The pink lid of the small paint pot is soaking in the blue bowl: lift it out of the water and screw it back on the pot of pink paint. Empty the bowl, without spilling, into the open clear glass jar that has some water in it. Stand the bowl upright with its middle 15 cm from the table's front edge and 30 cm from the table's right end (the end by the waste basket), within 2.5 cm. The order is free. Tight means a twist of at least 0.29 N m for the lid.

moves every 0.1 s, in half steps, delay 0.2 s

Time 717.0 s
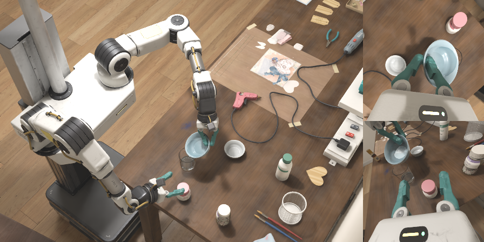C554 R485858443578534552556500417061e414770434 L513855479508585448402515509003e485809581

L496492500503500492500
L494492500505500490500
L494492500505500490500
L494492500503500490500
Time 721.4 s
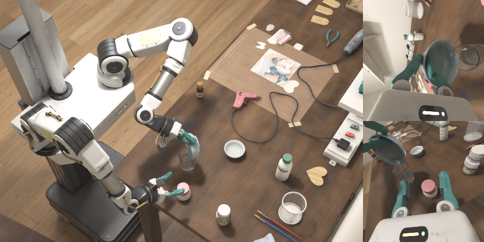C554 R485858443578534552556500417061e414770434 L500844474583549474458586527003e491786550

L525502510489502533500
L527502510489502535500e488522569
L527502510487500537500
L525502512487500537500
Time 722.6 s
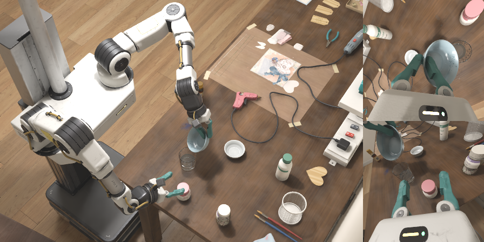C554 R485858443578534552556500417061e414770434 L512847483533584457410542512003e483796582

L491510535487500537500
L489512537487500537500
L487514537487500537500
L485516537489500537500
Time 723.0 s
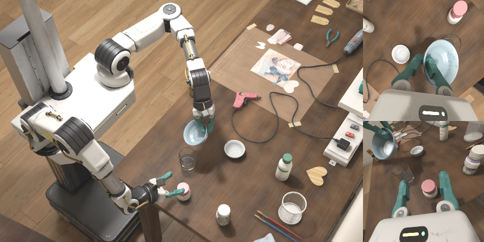C554 R485858443578534552556500417061e414770434 L511849490511585449402518509003e478803589

L485520539489500537500
L485522539489500535500
L483526539489502533500
L483530535489502531500
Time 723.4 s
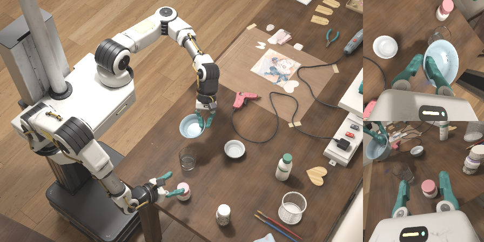C554 R485858443578534552556500417061e414770434 L509853498490581442401494509003e473812594

L486534529492500527500
L488536523494500524500
L491538517497500516500
L495542512497500510500
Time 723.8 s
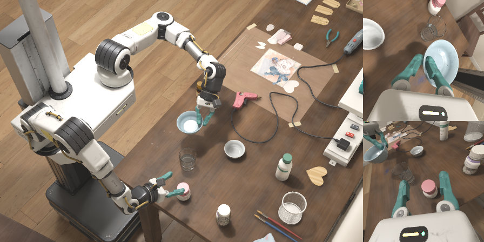C554 R485858443578534552556500417061e414770434 L506859504474573437404474510003e469820597

L496546506498500506500e494532494
L496548502
L496550502
L498548500
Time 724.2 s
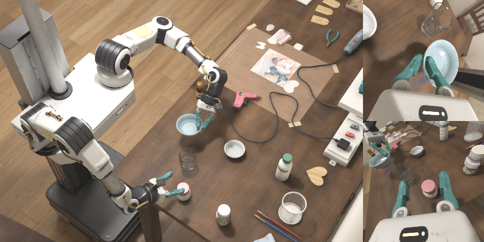C554 R485858443578534552556500417061e414770434 L506869506468569435406468511003e467826596

L500548500
L498548500
L498536500
L498524500
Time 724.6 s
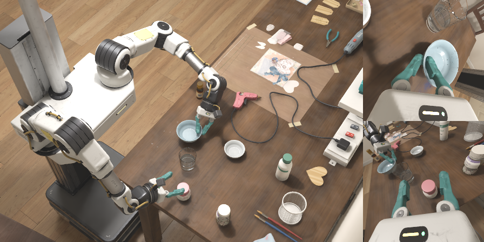C554 R485858443578534552556500417061e414770434 L506879506469569435406468511003e467831595

L498510500
L498504500500500500514
L498500500
hold
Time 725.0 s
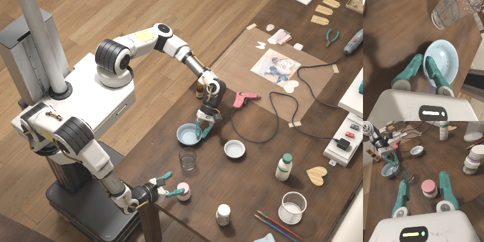C554 R485858443578534552556500417061e414770434 L506884506469569435406468511003e466833594

hold
hold
hold
hold
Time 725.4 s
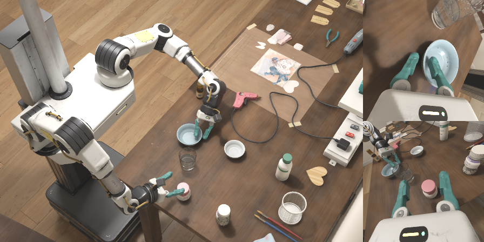C554 R485858443578534552556500417061e414770434 L506884506469569435406468511020e466833594

hold
L498492502
L500482504
L506464506502500498500
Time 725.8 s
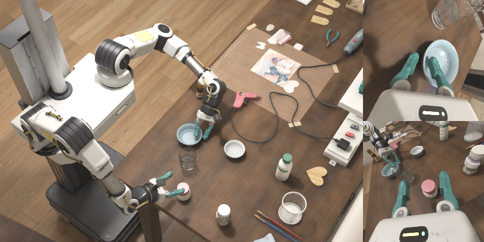C554 R485858443578534552556500417061e414770434 L506884506469569435406468511020e466833594

L512448505
L524432502
L534424497
L539426495
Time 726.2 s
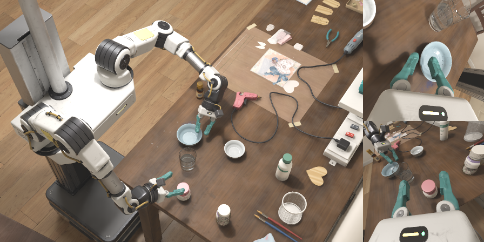C554 R485858443578534552556500417061e414770434 L507876507469570436406468511020e467830595

L535434495
L524450496
L514466497
hold
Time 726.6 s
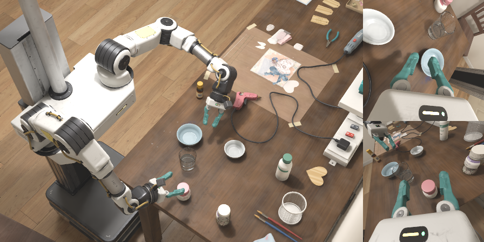C554 R485858443578534552556500417061e414770434 L515863507469570436406468511020e472824593

L500492498
hold
hold
hold
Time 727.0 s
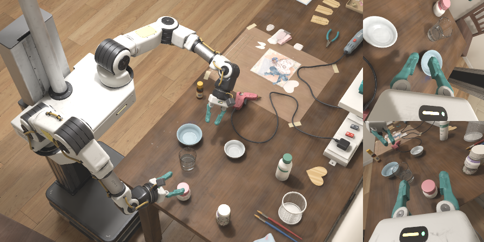C554 R485858443578534552556500417061e414770434 L517860506469570436406468511020e474822592

hold
hold
hold
hold
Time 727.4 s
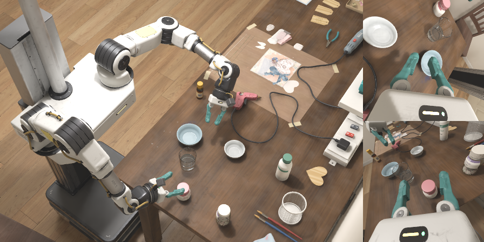C554 R485858443578534552556500417061e414770434 L517860506469570436406468511020e474822592

hold
hold
hold
hold
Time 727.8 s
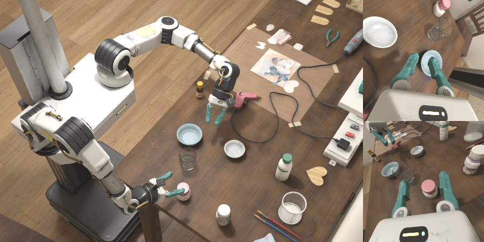C554 R485858443578534552556500417061e414770434 L517860506469570436406468511020e474822592

hold
hold
hold
hold
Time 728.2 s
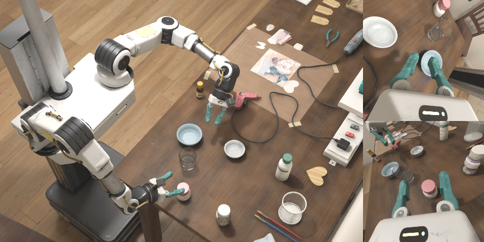C554 R485858443578534552556500417061e414770434 L517860506469570436406468511020e474822592

hold
hold
hold
hold
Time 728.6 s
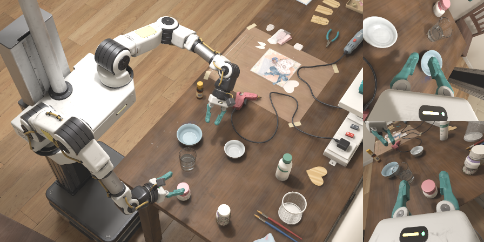C554 R485858443578534552556500417061e414770434 L517860506469570436406468511020e474822592

done
